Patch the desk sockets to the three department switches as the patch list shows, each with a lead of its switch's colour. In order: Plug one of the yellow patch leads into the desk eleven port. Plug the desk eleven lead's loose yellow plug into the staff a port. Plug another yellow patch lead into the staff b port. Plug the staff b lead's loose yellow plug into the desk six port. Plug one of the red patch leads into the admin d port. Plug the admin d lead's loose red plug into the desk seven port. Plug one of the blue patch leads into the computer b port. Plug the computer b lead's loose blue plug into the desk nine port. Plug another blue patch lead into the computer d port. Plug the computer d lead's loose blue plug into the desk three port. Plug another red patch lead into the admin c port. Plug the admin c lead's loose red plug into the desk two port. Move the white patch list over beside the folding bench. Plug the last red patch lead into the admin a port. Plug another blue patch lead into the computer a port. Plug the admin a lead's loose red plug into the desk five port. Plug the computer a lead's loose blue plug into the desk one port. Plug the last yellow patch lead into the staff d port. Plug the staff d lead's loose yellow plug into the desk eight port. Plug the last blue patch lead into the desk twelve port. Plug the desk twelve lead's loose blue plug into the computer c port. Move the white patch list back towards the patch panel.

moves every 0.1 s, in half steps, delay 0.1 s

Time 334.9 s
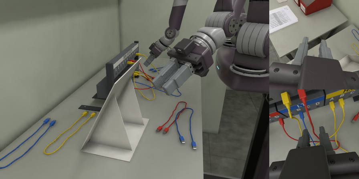C525 R518601554445580523538500592026e572490536 L516557367430553452444500583029e587469420

R572498583504538505500
R572500583504538502500
R574500584504538502500
R575502582505538503500
R574512579505540503500
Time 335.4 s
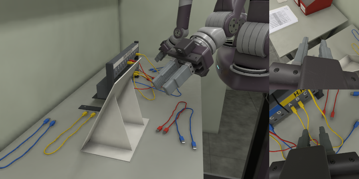C525 R536601576453578542567500574026e576489545 L516557367430553452444500583029e587469420

R572526578505544503500
R567544571505544503500
R560558563505544503500
R552572552506542501500
R543580543506540501500
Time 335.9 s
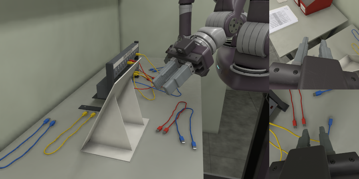C525 R553612595471574560590500543026e575499557 L516557368430553452444500583029e587469420

R536578535506536501500
R532570526504530502500
R525552517502522501500
R515532510502514501500
R507514504
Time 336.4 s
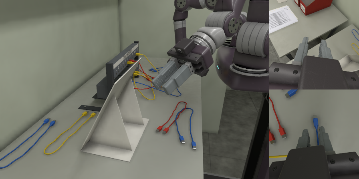C525 R561630603488572568598500518026e568519564 L516557368430553452444500583029e587469420

hold
R503498499
hold
hold
R500502504
R499506511
